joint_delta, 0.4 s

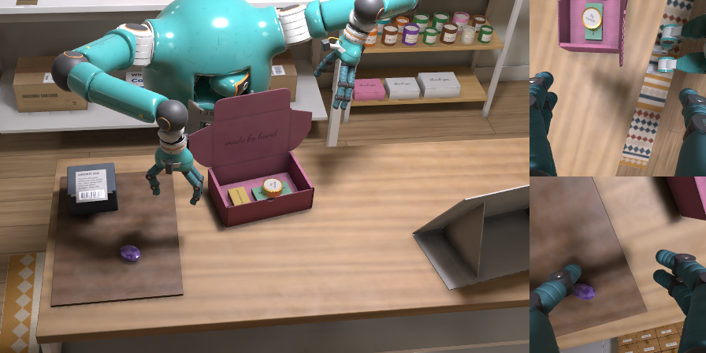R joints 125 68 -90 88 109 -89 -17, 551 -219 132, 0 0 -100, 46 89 0, 78, tips 0 -48 145, 12 47 147, -12 46 147. L joints 137 95 -80 112 132 -89 56, 400 219 269, 3 -35 -94, -100 -5 -1, 126, tips 0 75 145, 12 -74 147, -12 -74 147. Torso joints 410. Base. Camera 1855 -446 1373, -70 24 -67, 29 96 5

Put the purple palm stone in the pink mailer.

R442546505409469497039501t500499500i500500500m500500500 L497499498500499502498500t500500500i500500500m500500500 T501
